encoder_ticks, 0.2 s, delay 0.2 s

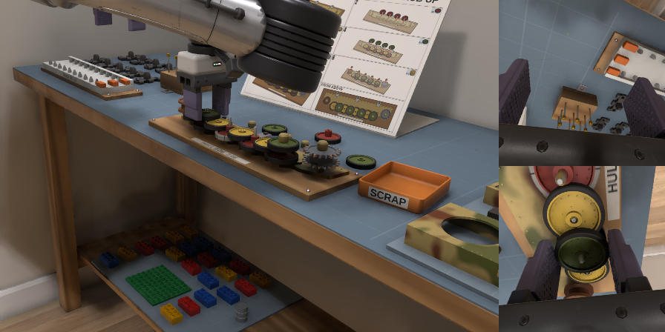R joints 60 58 -72 125 73 -92 -15, 409 -261 58, 0 0 -100, -98 20 0, 49. L joints 88 21 -84 108 90 -96 87, 448 18 180, 0 0 -100, 0 100 0, 94. Torso joints 352. Base. Camera -296 -889 323, 74 56 -37, 61 -79 4
2732,2713,1227,3467,2878,999,1877,49,3050,2287,1093,3279,3072,959,3039,94,352,0,0,2048

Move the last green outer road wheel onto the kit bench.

2783,2673,1254,3419,2925,951,1862,41,3050,2288,1093,3278,3072,959,3038,94,352,0,0,2048
